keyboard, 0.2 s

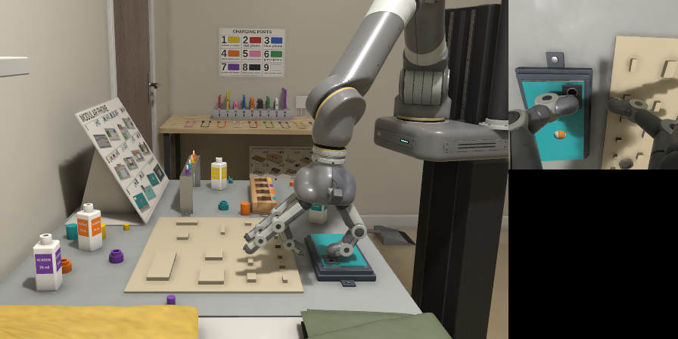R 121 366 895, -8 100 0, -100 -8 -2, 37, tips 0 -31 158, 30 125 157, 0 29 160, -30 123 158. Camera 407, 0 23 97, 100 -2 0

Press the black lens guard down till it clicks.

> f7
